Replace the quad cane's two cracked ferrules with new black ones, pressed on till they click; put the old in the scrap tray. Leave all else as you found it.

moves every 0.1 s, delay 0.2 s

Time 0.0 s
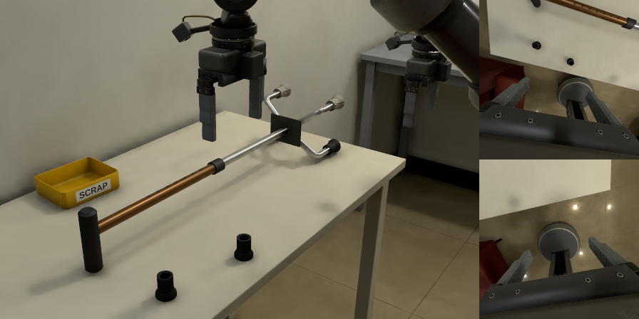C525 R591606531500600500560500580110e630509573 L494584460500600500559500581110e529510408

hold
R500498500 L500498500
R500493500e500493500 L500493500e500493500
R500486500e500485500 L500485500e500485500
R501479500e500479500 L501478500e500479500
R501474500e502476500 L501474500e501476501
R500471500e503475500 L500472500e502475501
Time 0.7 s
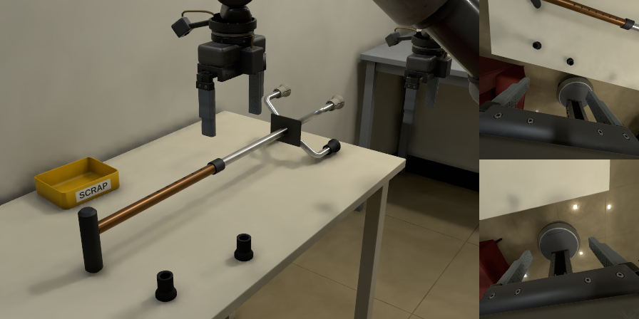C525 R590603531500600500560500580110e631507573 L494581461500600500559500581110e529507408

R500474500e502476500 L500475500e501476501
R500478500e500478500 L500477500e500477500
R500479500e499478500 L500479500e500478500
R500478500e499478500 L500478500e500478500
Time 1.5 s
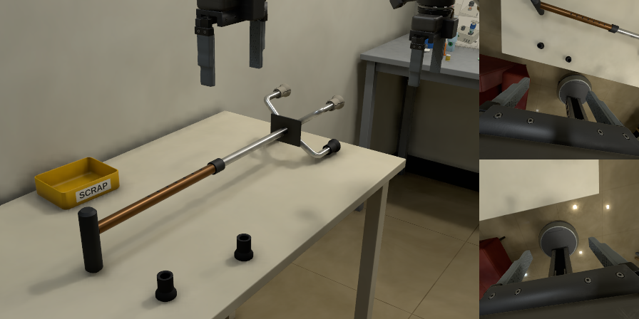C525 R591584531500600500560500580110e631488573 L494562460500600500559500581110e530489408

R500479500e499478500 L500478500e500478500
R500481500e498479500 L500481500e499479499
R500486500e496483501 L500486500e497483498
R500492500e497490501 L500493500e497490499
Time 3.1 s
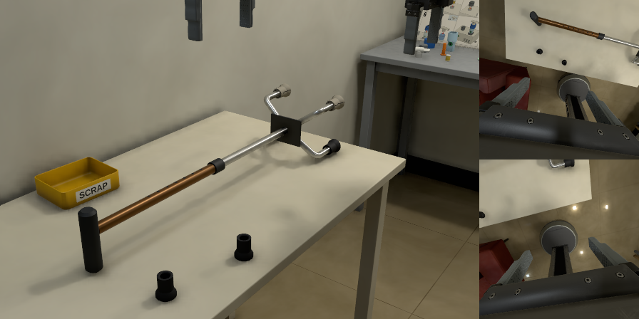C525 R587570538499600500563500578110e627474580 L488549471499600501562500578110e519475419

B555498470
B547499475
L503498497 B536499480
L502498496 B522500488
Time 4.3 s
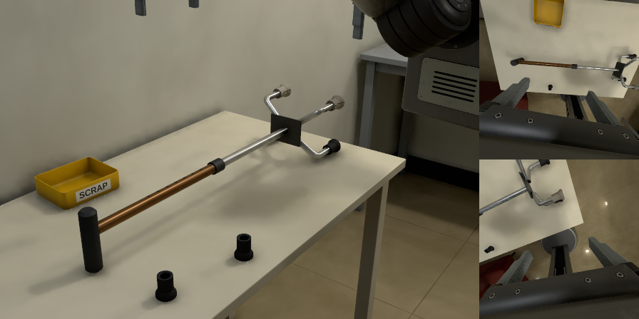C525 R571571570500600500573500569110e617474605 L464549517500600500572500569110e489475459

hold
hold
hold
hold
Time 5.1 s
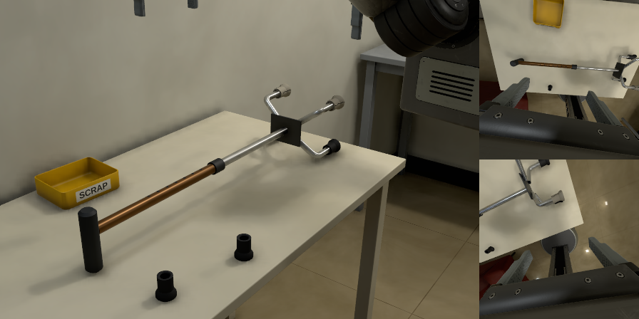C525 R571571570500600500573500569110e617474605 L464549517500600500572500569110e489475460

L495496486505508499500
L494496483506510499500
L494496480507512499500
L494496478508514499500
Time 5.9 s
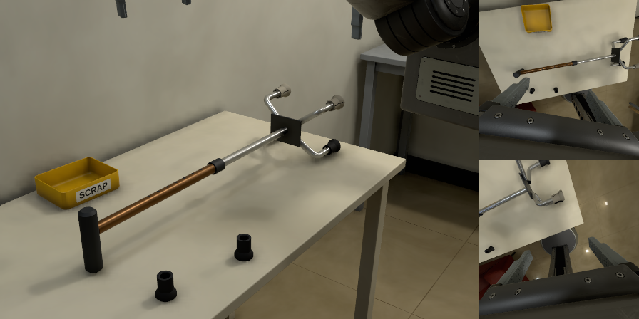C525 R571571570500600500573500569110e617474605 L459546505505599515588489546110e487478439

L501505477517525503500e503525451
L504507480519527504500
L507509484520528506500
L510511488523529507500
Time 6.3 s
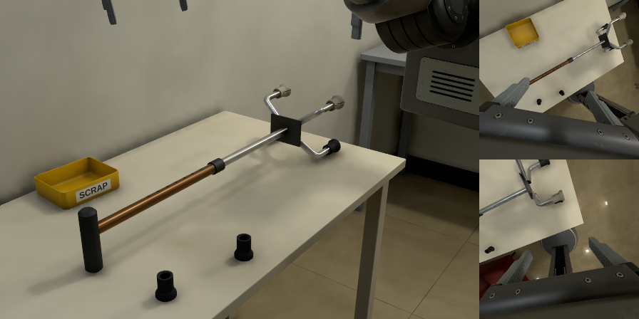C525 R571571570500600500573500569110e617475605 L458547495511594533598484513110e487487420

L513511494525530509500e502552459
L517510500528530510500e502556466
L521508507529528511500e501560473
L523507514531526511500
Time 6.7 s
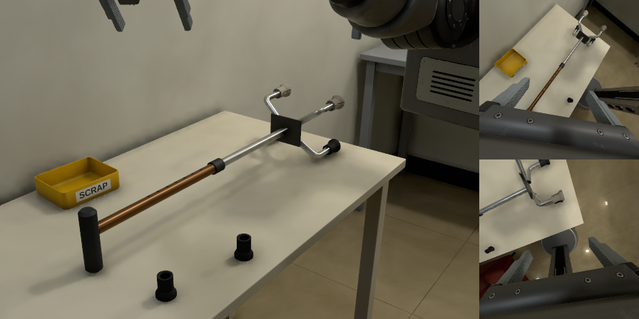C525 R571571570500600500573500569110e617475605 L462552490520581555595496470110e487505402

L520508520530522510500
L511517526527513506500e495572501
L498530535519501498500e492573514
L490542546511493491500e489572527
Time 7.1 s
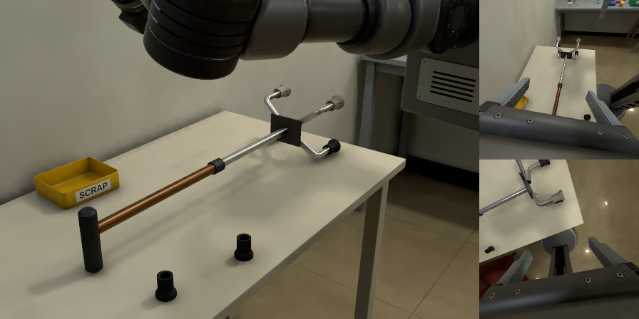C525 R571571570500600500573500569110e617475605 L470555495534557575577528443110e487531394

L490547556505490487500
L496548565501490486500
L506544573499492487500e485548554
L517539579497495489500e485538561
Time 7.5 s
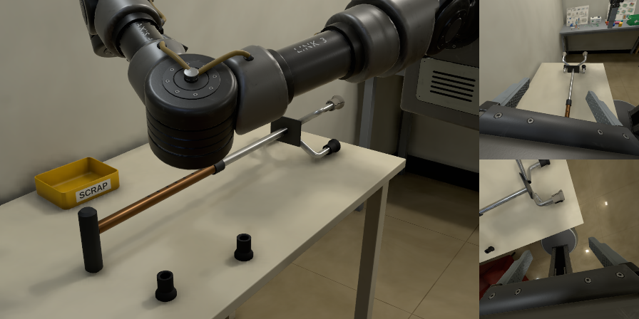C525 R571571570500600500573500569110e617474605 L469569512535539585582532452110e483559403

L526533582495497492500e485527566
L533527582493499494500e487519571
L540521580493500497500e489510573
L546517577492501500500e491502574
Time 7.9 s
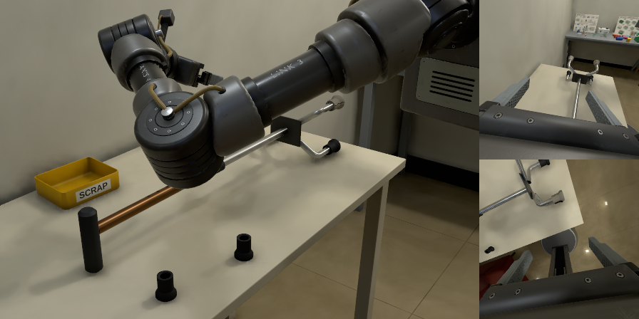C525 R571571570500600500573500569110e617474605 L475585543535536586588517457110e477575428

L548513571492502504500e494494573
L549510565492502507500e497487572
L548508558492502509500e500480568
L546507550492501511500e503475564
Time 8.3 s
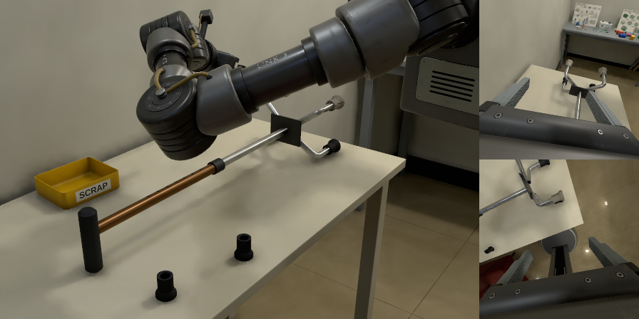C525 R571571570500600500573500569110e617475605 L494592574538544581587513453110e474577458

L541505543493501512500e506473559
L536504537495501513500e508471553
L531503531496500514500e509470546
L525502526497500515500e511470542
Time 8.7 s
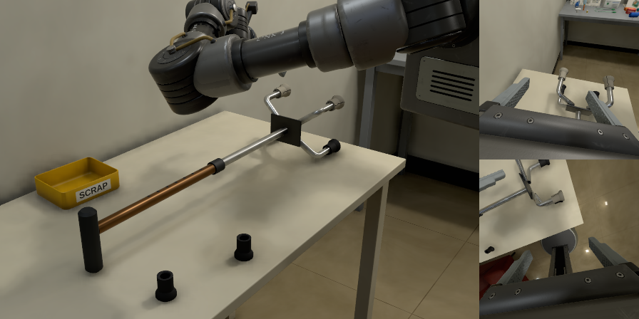C525 R571571570500600500573500569110e617474605 L513595595533557575583521448110e475568484

L521501522498500514500e513471538
L517501519499500513500e513474532
L514500516499499512500e513477528
L510499513499499511500e511479523
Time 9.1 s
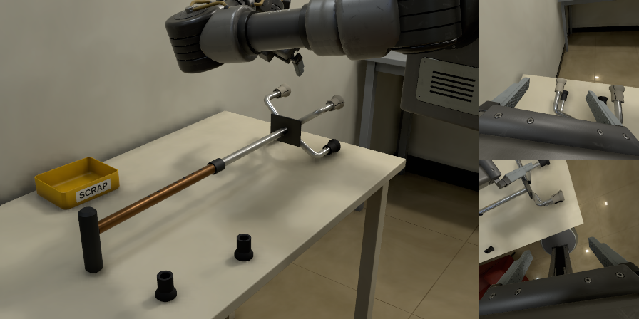C525 R571571570500600500573500569110e617475605 L524596606521565573577534446110e480556501

L507498510500499510500e509481518
L505498507500500508500e507486513
L504499505500500505500e505490509
L502499503500500503500
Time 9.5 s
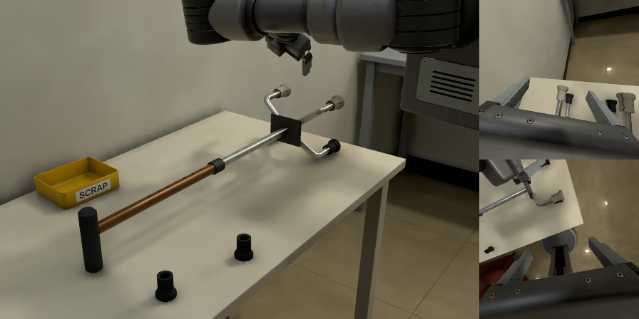C525 R571571570500600500573500569110e617475605 L529596612510568573571546447110e485548511

hold
L500500500
hold
hold
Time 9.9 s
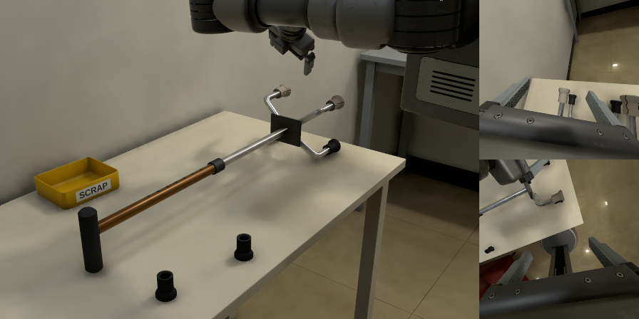C525 R571571570500600500573500569110e617474605 L530595613506568573569550447110e487545514

Re501497497
Re503489489
Re504482482
Re504479478
R499500497499500500460e503483480 L500500500500500500460
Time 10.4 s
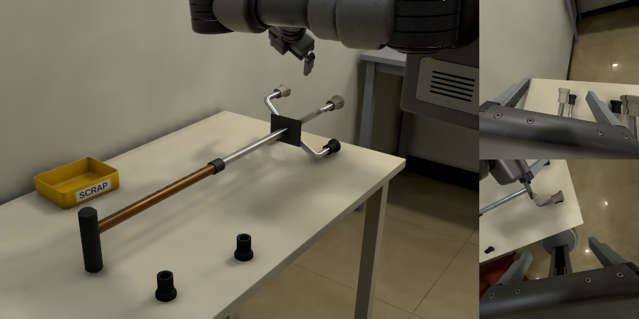C525 R571571570500600500573500569110e618473603 L530596613507569573569550447110e487545514

R495505488493502502460e501500500 L499506500500500500460
R488511476486504505460 L499513501500500500460
R481517463478507508460 L499520501500500500460
R476520455473509510473 L499525502
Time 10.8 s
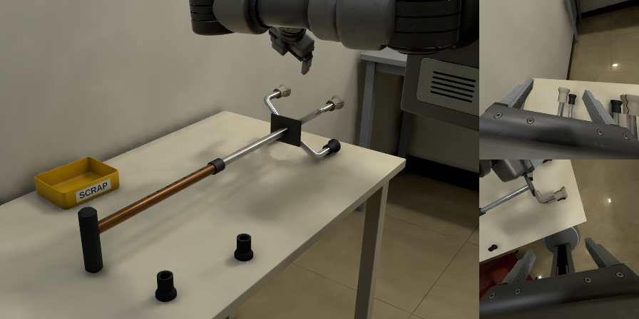C525 R569572567498600494574506567090e619467597 L530597613506568573569550447089e487546514

R474518450469511510500e490552541 L498527501
R474515449468512508500 L498526500
R475510453468514506500 L499519500
R476506456467516505500 L500513500
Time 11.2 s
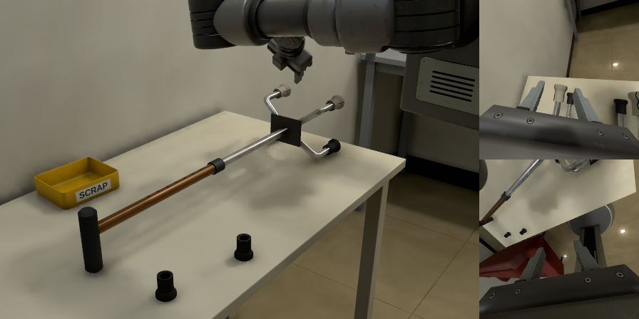C525 R560580549483590460579537549056e615483611 L529607614507569573569550447056e487552513

R476503461467518503500e494568527 L500507500
R477501464467519501500e494570521
R476499469467519500500e497572517
R475498473466520498500
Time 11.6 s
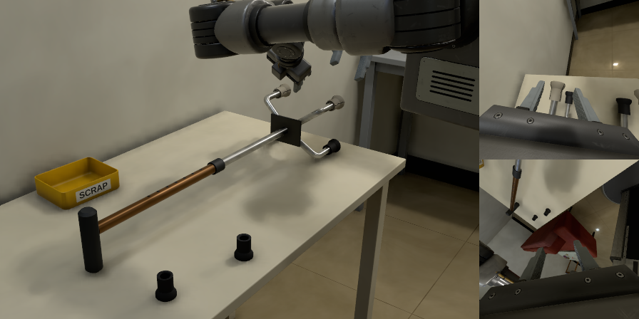C525 R550582533466564431583555511056e611508624 L529611614507568573569550447056e487556512

R474497478466521496500
R475497483466521494500
R475498488466521493500
R475500492466521492500e504575487
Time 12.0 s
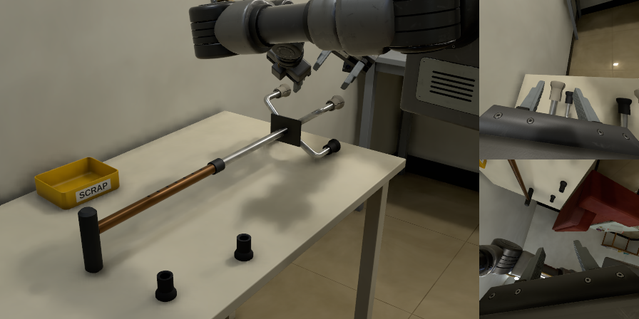C525 R540581523447531421581546464056e610537628 L529611614507568573569550447056e487556512

R474501497466521490500
R474504500466521489500
R474507505466521488500 L500500500
R476509508466521487500
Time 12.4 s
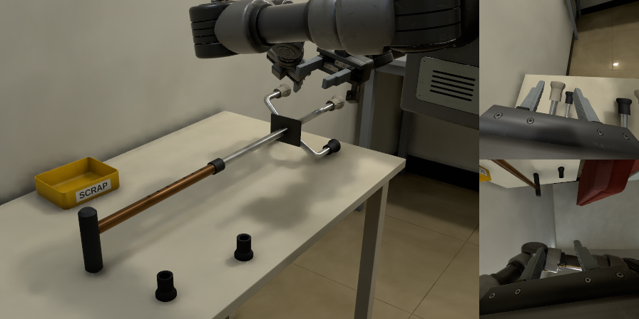C525 R530582520427504431569511428056e611566624 L529611614507568573569550447056e487556512

R477512510466521486500e508560462
R478516511466521486500e507555458
R479520512466521486500e507552454
R481523514466521485500e507546452
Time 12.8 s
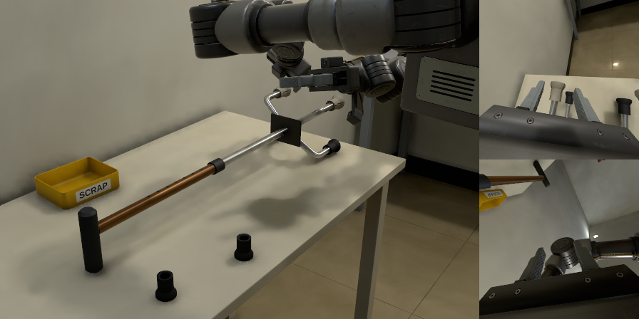C525 R520586524411492456544464418056e614591611 L529611614507568573569550447056e487556512

R483526515466521484500
R485529514466521484500
R487532513467521484500
R489534511467521484500
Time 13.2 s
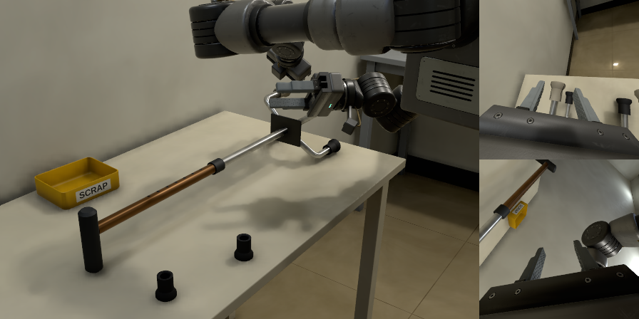C525 R513595529401497486511423437056e616609593 L529611614507568573569550447056e487556512

R492536510467520484500e500521447
R495538508467520484500e498516450
R497540508467521483500e496511451
R498540506469520483500e489503464
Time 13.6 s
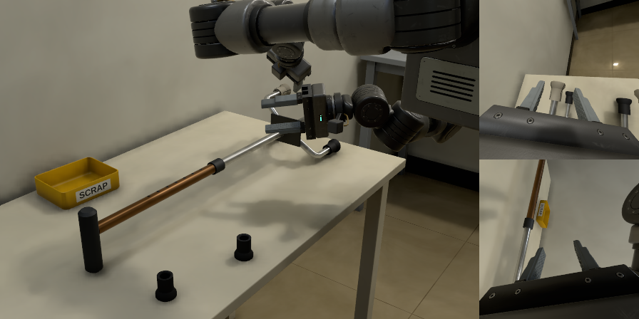C525 R509609534402518510480404479056e617620572 L529611614507568573569550447056e487556512

R494535505475516486500e484495485
R489529505482512490500e484492497
R487519505490507495500e490494501
R488511504e495497501
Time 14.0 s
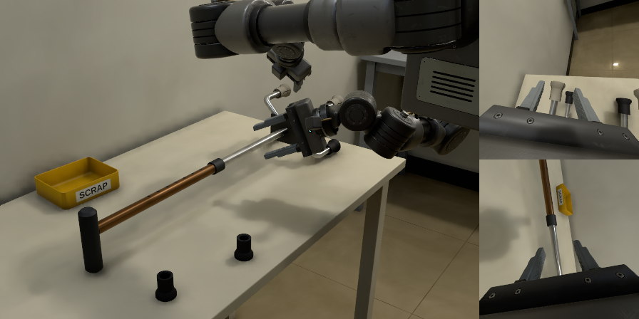C525 R508624536412543522462411524056e614622559 L529611614507568573569550447056e487556512

hold
hold
R500500500
hold
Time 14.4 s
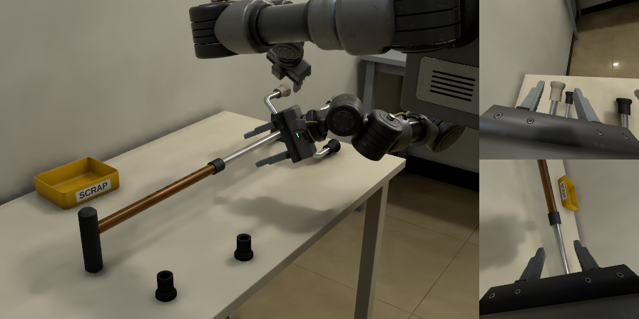C525 R504628538415547523461413531056e611621559 L529611614507568573569550447056e487556512

hold
R488506502e493495508 L497508503501500501500
R476512505e488492508 L493516505
R466517509500500499500e485491504 L490523507
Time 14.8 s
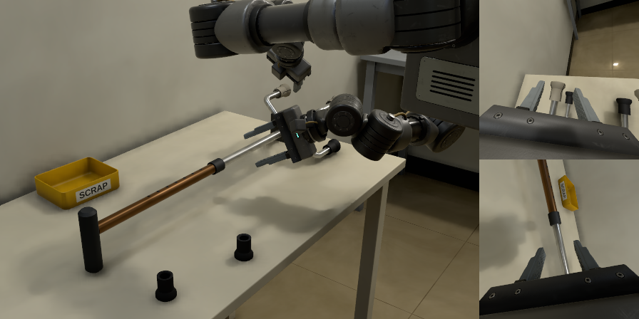C525 R503628538414547522461413531056e611621559 L529611614507568573569550447056e487556512

R465518509e483489503 L489523508
R472515506e482488507 L492519506
R481510504e485489508 L495513504
R491505502e492493506 L498506502
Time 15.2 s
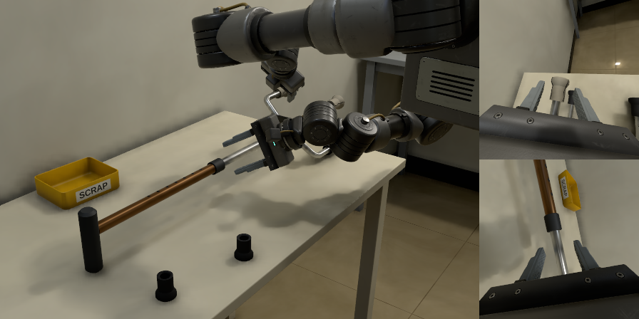C525 R491635541415547523460414531056e605617561 L525620617506568573568551447056e489561512

hold
R500500499
R500500500500500500460 L500500499500500500460
R500500500500500500460 L500500500500500500460
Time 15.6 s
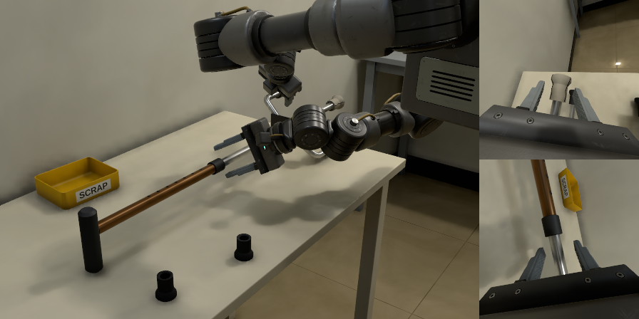C525 R487637542415547523460414531056e601614563 L524623618506568573568551447056e489563512

R500500500500500500460 L500500500500500500460
R500500500500500500460 L500499500500500500460
R500500500500500500470 L500499500500500500471
L501500499
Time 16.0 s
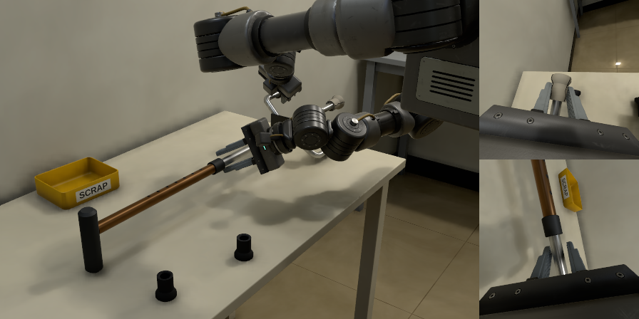C525 R487637542415547523460414531023e601614563 L524622618506568573568551448026e489563512

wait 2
L503500502
L505500505
L508500509
L510500512
